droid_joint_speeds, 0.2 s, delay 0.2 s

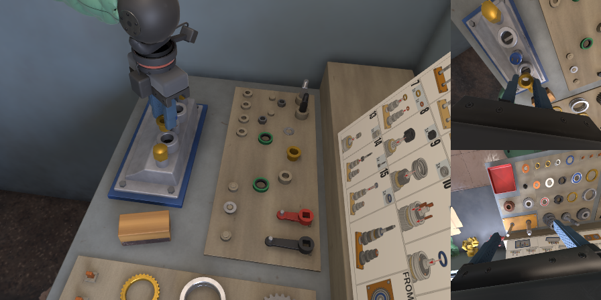R joints 108 43 -88 117 -72 96 -104, 632 -106 401, 0 0 -100, 0 100 0, 110. L joints 22 88 -27 117 86 -86 -107, 576 582 141, -1 0 -100, 71 -71 0, 30. Torso joints 667. Base. Camera 710 112 601, -2 65 -76, 100 6 2

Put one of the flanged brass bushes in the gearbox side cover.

[0.00, 0.01, 0.00, 0.01, 0.00, 0.00, 0.00, 0.00, -0.01, 0.01, 0.00, 0.01, 0.00, 0.02, 0.01, 0.81, 0.000, 0.000, 0.000, 0.00]
